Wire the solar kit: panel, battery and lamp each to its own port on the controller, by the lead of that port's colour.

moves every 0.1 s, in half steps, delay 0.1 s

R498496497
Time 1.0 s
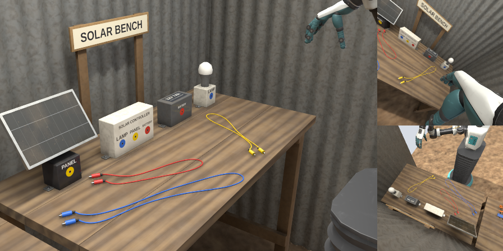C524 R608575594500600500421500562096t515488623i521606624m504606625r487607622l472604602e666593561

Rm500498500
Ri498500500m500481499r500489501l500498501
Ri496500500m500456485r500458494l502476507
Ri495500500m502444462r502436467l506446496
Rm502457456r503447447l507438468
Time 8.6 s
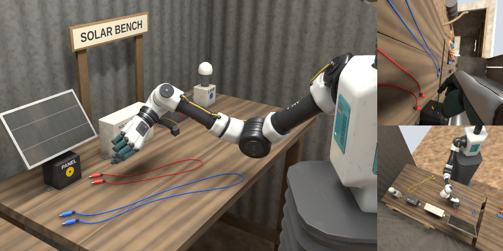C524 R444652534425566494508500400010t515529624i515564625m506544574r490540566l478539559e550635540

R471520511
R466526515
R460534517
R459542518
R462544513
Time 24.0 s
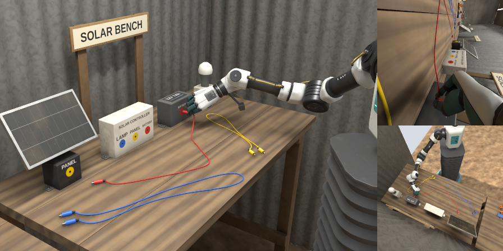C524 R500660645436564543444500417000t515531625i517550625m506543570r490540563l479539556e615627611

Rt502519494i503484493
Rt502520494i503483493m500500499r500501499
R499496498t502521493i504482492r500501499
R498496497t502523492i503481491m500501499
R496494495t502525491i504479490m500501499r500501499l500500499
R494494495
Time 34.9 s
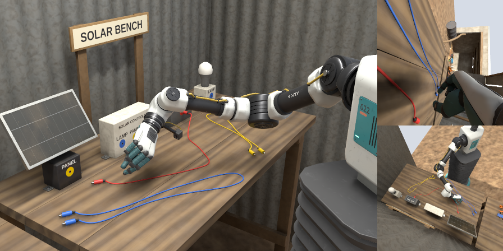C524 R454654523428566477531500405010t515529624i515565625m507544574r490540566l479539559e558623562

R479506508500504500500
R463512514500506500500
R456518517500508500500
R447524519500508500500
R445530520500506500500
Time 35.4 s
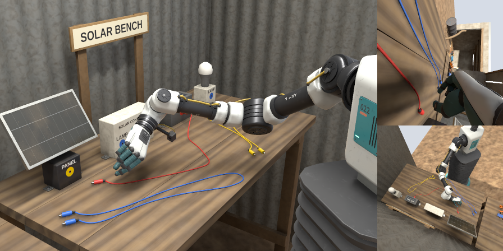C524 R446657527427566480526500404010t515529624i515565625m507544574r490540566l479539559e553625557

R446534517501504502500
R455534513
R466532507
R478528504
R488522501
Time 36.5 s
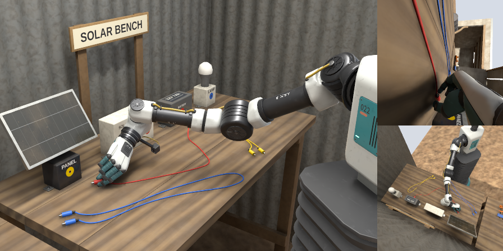C524 R433669530426565482524500403010t514529624i515565625m507544574r490540566l479539559e535622540

hold
Rt500504500i500494500
Rt500504500i501494500
Rt500504500i501494500
Rt500504500i501492499
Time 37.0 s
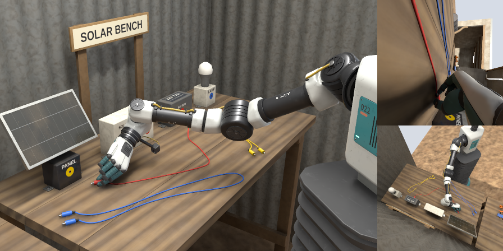C524 R433669530426565481525500403003t515535624i515562626m507544574r490540566l479539559e535622540

R503500500t500499500i501491499
Rt501505498i502490497m500500499
Rt502512496i503485494m500500497r500500497l500500498
R503498500t502519493i503481492
Rm500500497l501500497
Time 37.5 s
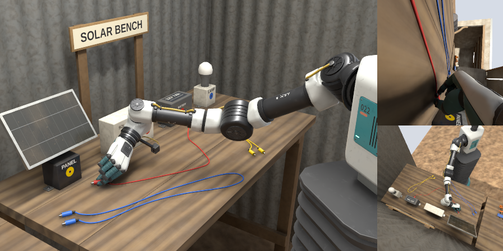C524 R433669530426565481525500403001t515536624i516559626m507544573r490540565l479539558e535622540

Ri503482493m500500497r500500497l501501497
Rt502516494m500500497
Rm500500497r500500497l500500498
Rm500500497r499500497l500500498
hold
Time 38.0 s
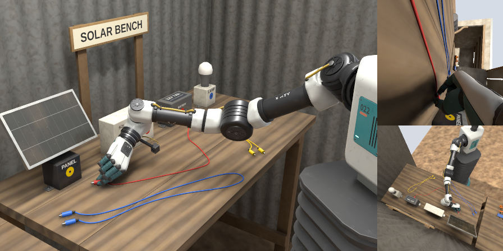C524 R433669530426565481525500403000t515537624i516558626m507544568r491540561l479539555e535622540

R504492499m500500497r500501497l500501498
R506474498
R510454500500504497500t502514495i503484494m500500497r500501498l500501498
R516440498505512494500t501508498i502489497m500500497
R523440494510520490500t500507498i501491497m500501498r499501499l500501499
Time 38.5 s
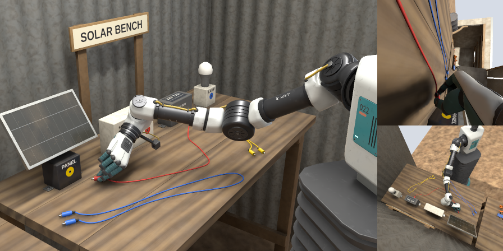C524 R434664530427566483523500403000t515536624i516558626m507544564r490541557l479541552e537623542

R529446489512530489500i501491497
R532450487512536489500r500502500
R534458485511544492500
R535464487511548495500
R538470487509554499500
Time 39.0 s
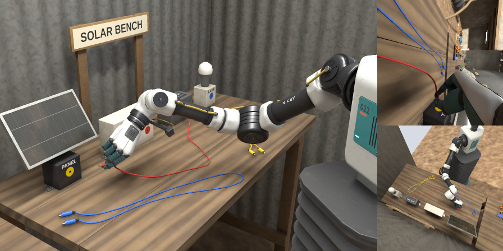C524 R440654529431573506499508400001t515536624i516559626m507545563r490543557l478541551e548629549

R539472486507560503500
R541478488501562509500t501509497
R537482490498562514500t501511497i502489497r500500499
R531488495496558518500t501512496i502487496
R522492499494550519500t502514496i503485495
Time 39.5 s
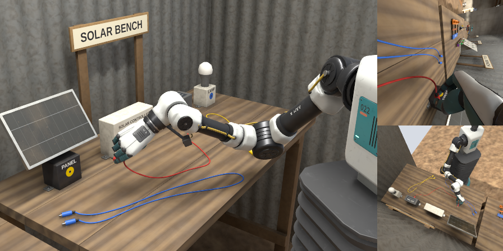C524 R449648528441569542449509414001t515536624i516559626m507545563r490543557l478541551e559640544

R511498505493536515500t502515495i503483494
R502500506495522511500t502517494i503482493
R499500506499512506500t501511496i501487495
Rt501507498i501491497
hold
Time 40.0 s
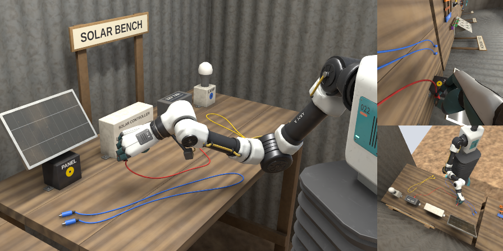C524 R451648529446566552430500428001t515536624i516558626m507545563r490543556l478541551e563647536

hold
Ri501492497 B499499500
B497497501
B493493503
B489489504
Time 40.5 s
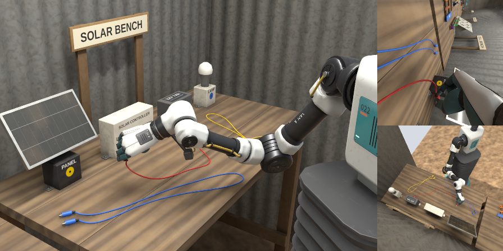C524 R451648530446566553430501428001t515535624i516558626m507545563r490543556l478541551e563647537

B486485505
B483482506
B479478508
B476475509
R503496498 B474473510
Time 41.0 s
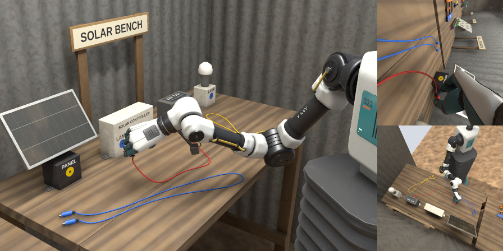C524 R455648537445566552432501427001t515535624i516558626m507545563r490543556l478541551e567647546

B472471510
B470468511
B468466512
B467465513
B465464513
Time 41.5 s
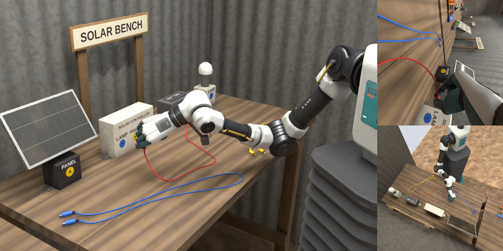C524 R463648551443566549435501424001t516535624i516558626m507545563r490543556l478541551e574647563

B465463513
B465463513
B466463513
B466464513
B467465513
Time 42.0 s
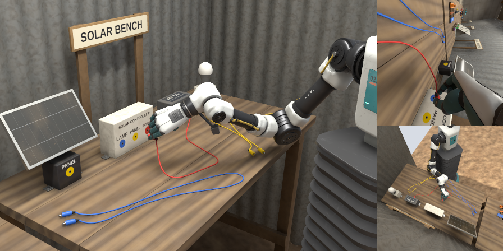C524 R471648568441566546439501421001t516535624i516558626m507545563r490543556l478541551e581647585

B468467512
B470469511
B472471510
B475473510
B477475509
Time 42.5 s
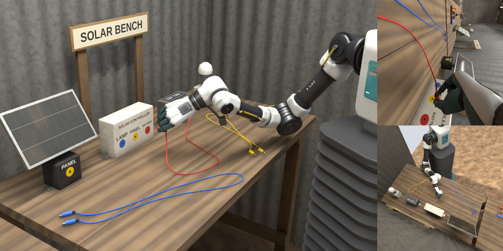C524 R477648581439566544442500419001t516535624i516558626m507545563r490543556l478541551e587647605

B480479508
B483483506
B486486505
B490490504
B493493502
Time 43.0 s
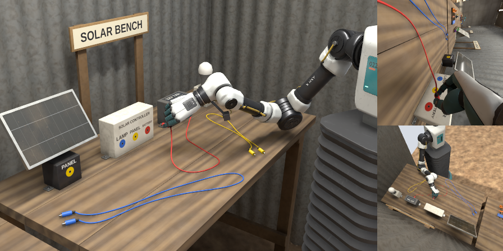C524 R481648591437566542444500417001t516535624i516558626m507545563r490543556l478541551e589647617

Rt500509497i501492498m500500501r499500500
hold
hold
hold
hold
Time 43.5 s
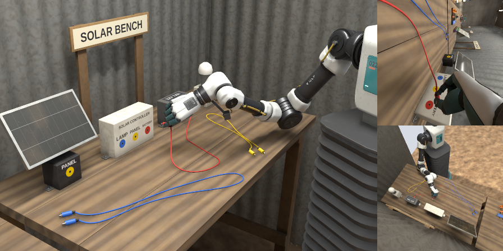C524 R481648592437566542445501417001t515536624i515559626m507545564r489543556l478541551e590647619

hold
hold
hold
hold
R494508505t501509497i502489496
R485522511i502488496m500500499
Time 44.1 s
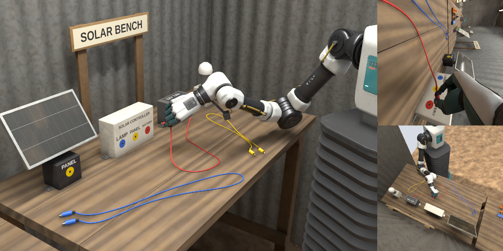C524 R481648592437566542445501417001t515537624i515559626m507545564r489543556l478541551e590647619

R474534519499502498500t501510497
R466538522
R463532524
R465526523
R471514521
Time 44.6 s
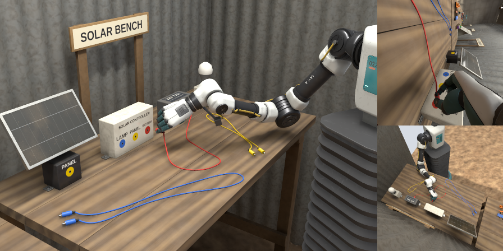C524 R474657597439567542444501417001t515536624i516559626m507545563r489543556l478541551e588646620

R479504515
hold
R498496501
R502496499
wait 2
R500496497t501513495i503486495
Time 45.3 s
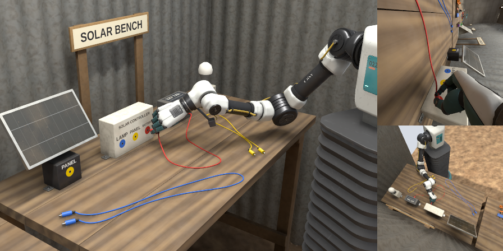C524 R470659600438566542444501417001t515536624i516559626m507545563r489543556l478541551e586644620

R498496497t501514495i503485495
R496496498i502485495
R498494501
R498496504
R496496505
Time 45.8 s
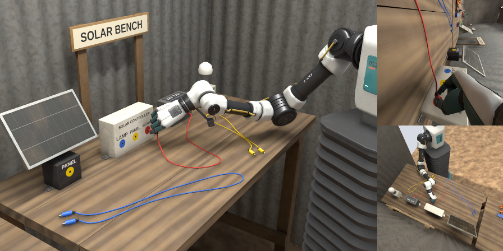C524 R469659600438566542444501417000t515537624i516559626m507545563r489543556l478541551e585644619

R494496505500498500500
R495496506500496500500
R494496509500494500500t501515495i503483494
R493496510500494500500t501518493i504480492
R491496511500494500500t501521492i504477491
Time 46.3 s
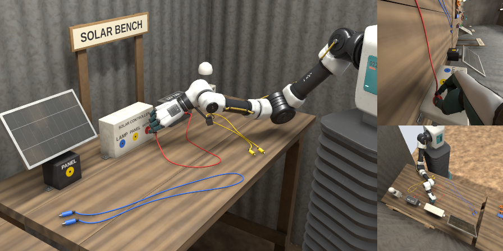C524 R467659601437567540446500416000t516537624i516559626m507545563r489543556l478541551e584643621

R491496511501494502500t501523490i504474488
Rt501526488i503472486
Rt502529486i503469484
Rt502528487
hold
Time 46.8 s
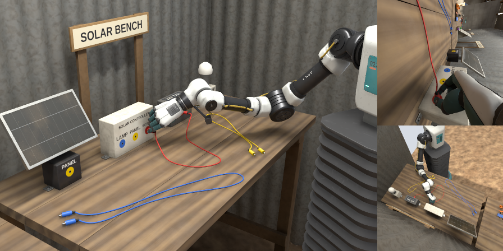C524 R466659602436567538449500414000t517538623i516558626m507545563r489543556l478541551e583641623

R496496505
R495496506
R493496507
R493496507
R494496509
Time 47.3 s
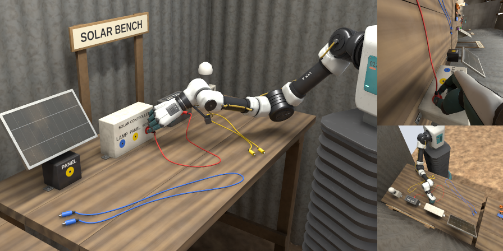C524 R466659602436567538449500414000t517538623i516558626m507545563r489543556l478541551e583641623

R496496508
R498496504t500528487
R501496502
R504496499
R506496498
hold
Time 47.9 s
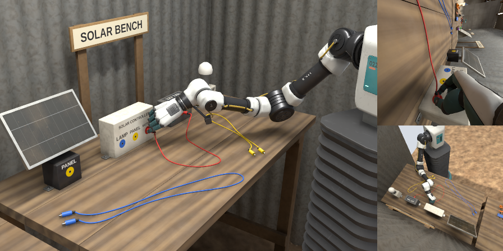C524 R466659602436567538449500414000t516538623i516558626m507545563r489543556l478541551e583641623

hold
Rt500519492i504478491
Rt500507498i501492498
Rt500499500i500501500
Rt500497500i499503500
Rt500495500i499504499
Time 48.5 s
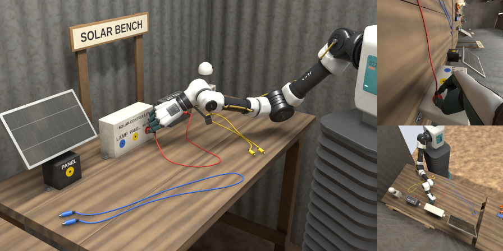C524 R466659602436566538449500414001t516537624i516560626m507545563r489543556l478541551e584642623

Rt500492500i500505499m500498503r500499502l500500503
Rt500494500i500504499m500499503r500498506l500499503
Ri500502500m499499508r500499505l501498506
Rm499500505
Rt500500501i500499500r500500502l500500503
